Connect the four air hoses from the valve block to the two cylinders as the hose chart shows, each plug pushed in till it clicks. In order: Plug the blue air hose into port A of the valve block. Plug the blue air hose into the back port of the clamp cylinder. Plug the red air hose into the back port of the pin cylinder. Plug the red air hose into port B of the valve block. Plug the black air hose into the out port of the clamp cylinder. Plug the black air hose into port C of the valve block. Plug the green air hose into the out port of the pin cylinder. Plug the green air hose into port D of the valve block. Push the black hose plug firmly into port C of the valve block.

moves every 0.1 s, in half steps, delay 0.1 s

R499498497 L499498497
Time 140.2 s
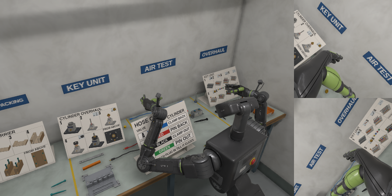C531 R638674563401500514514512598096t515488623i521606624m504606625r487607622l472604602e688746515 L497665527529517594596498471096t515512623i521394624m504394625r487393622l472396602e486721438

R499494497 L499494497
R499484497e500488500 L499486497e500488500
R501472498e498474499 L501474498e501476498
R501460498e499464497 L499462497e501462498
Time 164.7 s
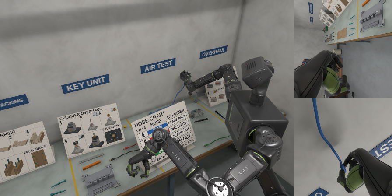C531 R578676652549474583414500551001t520537606i518560606m506546563r490543556l478542551e639650586 L479684387494581442598494482012t517472606i517434607m506456574r490460566l479461560e553662354

R460380476516494492500
R450392469513494495500
R443406467509494497500
R446426469508496497500
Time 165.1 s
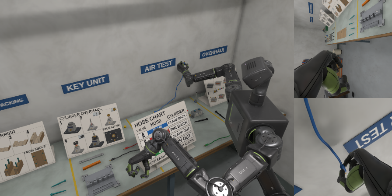C531 R567650646543463582411500546001t519537606i518560607m506546563r490543556l478542551e640649586 L479684387494581442598494482012t517472606i517434607m506456574r490460566l479461560e553663355

R454440472506496498500
R458450473504496499500
R458454473504496499500t501519485i504483490
R456456471504498499500t500517487i503485492
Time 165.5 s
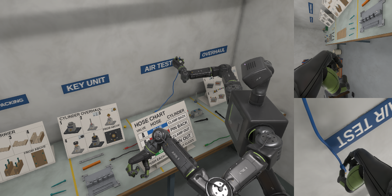C531 R557639640541460582410500544001t519537606i518560607m506546563r490543556l478542551e633651587 L479684387494581442598494482012t517472606i517434607m506456574r490460566l479461560e553663354

R451458471504498499500t499513491i502489495m500500499r500501499l500500499
R450460469504498499500t498509493i501492497
R450460469504498499500t499510493i502491496
R450462469t500509494
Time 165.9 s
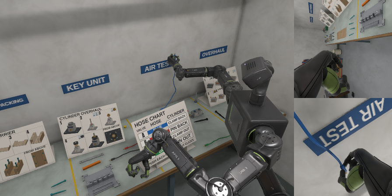C531 R545631634539458582410500543001t517537605i518561607m506546562r490544555l478542550e623653587 L478685387494581442598494482012t517472606i517434607m506456574r490460566l479461560e553663354

R449466470502498499500i502491496m500500501
R448470468502496499500t502509495l501500501
R447470466
R445472467502498499500e436498489
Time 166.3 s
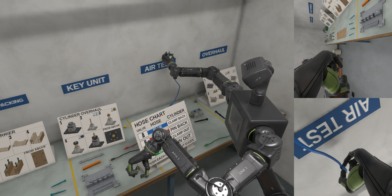C531 R535625629538457582409500542001t516537605i519561608m506546562r490544555l478542550e613654587 L478684387494581442598494482012t517472606i517434607m506456574r490460566l479461560e553663354

R445470467e438494486
R450464469504498499500e442492487
R457458471
R473444478502498499500
